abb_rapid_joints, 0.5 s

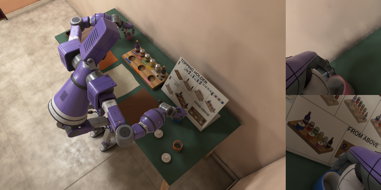R joints 113 108 -85 114 72 -49 32, 414 -514 49, 0 -1 -100, 95 -30 0, 50, tips 15 15 124, 24 79 125, 6 80 125, -10 42 57. L joints 117 65 -83 98 64 -60 39, 610 319 48, 0 0 -100, -100 0 0, 51, tips 15 -13 124, 24 -78 125, 7 -78 125, -10 -40 59. Torso joints 278. Base. Camera -140 -892 1367, 31 42 -85, 80 -60 -1
T_ROB_R: MoveAbsJ [112.8,108.4,-84.8,114.5,71.7,-48.7,32.0], vmax, fine, tool0;
T_ROB_R: g_MoveTo 50.1;
T_ROB_R: Set_thumb [15.0,14.6,124.3];
T_ROB_R: Set_index [23.7,79.1,125.4];
T_ROB_R: Set_middle [5.8,80.2,125.3];
T_ROB_R: Set_ring [-10.0,41.7,56.7];
T_ROB_L: MoveAbsJ [117.3,65.1,-82.9,97.9,64.2,-59.7,38.7], vmax, fine, tool0;
T_ROB_L: g_MoveTo 50.6;
T_ROB_L: Set_thumb [15.3,-12.7,124.4];
T_ROB_L: Set_index [23.8,-78.3,125.0];
T_ROB_L: Set_middle [6.5,-78.3,125.0];
T_ROB_L: Set_ring [-9.8,-40.4,58.7];
Set_torso [277.7];
Set_base [0.0,0.0,0.0];

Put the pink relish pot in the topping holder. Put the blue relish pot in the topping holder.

T_ROB_R: g_MoveTo 35.3;
T_ROB_R: Set_thumb [16.4,36.4,120.3];
T_ROB_R: Set_index [22.7,68.0,124.2];
T_ROB_R: Set_middle [5.5,69.1,123.1];
T_ROB_R: Set_ring [-9.9,42.7,55.7];
T_ROB_L: MoveAbsJ [121.7,66.2,-79.1,100.5,68.7,-66.9,36.7], vmax, fine, tool0;
T_ROB_L: g_MoveTo 35.8;
T_ROB_L: Set_thumb [16.2,-35.5,120.5];
T_ROB_L: Set_index [22.7,-67.1,123.2];
T_ROB_L: Set_middle [6.3,-66.0,122.1];
T_ROB_L: Set_ring [-9.8,-41.4,56.5];
Set_base [-0.2,-0.1,0.0];
